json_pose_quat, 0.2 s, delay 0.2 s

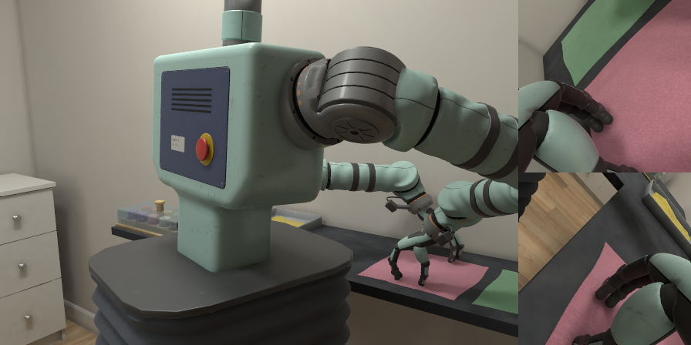R 404 -52 12, 0 0 -100, -22 97 0, 40, tips 13 12 105, 18 64 105, 3 65 105. L 569 -8 13, 0 -1 -100, -31 95 -1, 48, tips 13 -8 105, 18 -68 105, 4 -69 105. Base. Camera -408 -678 429, 55 81 -18, 82 -57 -2
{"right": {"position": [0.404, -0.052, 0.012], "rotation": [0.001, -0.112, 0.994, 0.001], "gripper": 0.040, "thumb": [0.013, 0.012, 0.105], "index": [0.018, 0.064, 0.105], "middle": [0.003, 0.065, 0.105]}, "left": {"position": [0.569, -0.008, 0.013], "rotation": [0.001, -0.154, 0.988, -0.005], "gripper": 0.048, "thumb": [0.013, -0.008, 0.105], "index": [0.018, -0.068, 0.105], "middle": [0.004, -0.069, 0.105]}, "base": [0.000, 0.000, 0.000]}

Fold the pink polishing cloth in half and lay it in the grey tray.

{"right": {"position": [0.404, -0.051, 0.009], "rotation": [0.000, -0.112, 0.994, 0.002], "gripper": 0.000, "thumb": [0.016, 0.048, 0.094], "index": [0.017, 0.039, 0.099], "middle": [0.003, 0.047, 0.102]}, "left": {"position": [0.568, -0.009, 0.009], "rotation": [0.002, -0.155, 0.988, -0.014], "gripper": 0.000, "thumb": [0.016, -0.047, 0.093], "index": [0.017, -0.040, 0.099], "middle": [0.004, -0.050, 0.101]}}
